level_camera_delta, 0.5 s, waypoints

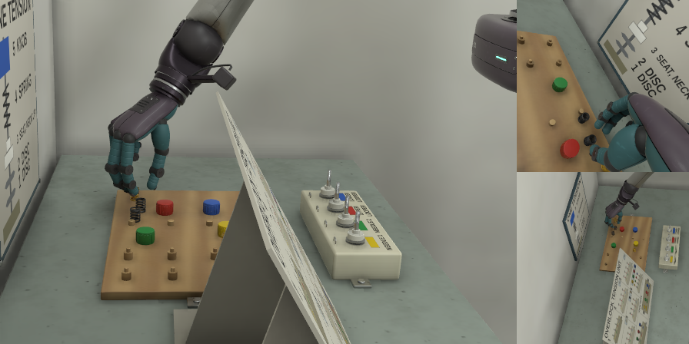R -158 378 1096, 0 100 0, -74 0 -67, 23, tips 15 28 125, 24 66 126, 6 65 125, -10 40 66, -21 39 60. Base. Camera 423, 2 30 95, 100 -5 0

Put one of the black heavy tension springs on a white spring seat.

R500530499500500500499t500500500m500500500r500500500l500500500 B500500500
